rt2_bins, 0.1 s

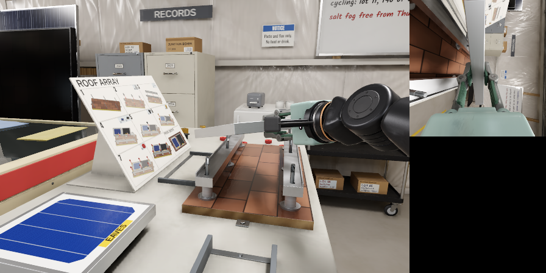R 767 554 1050, 68 70 -21, 15 15 98, 22. Base. Camera 178 478 1157, 91 35 -22, 36 -93 0

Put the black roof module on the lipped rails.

0 141 132 130 126 129 117 225 128 128 128
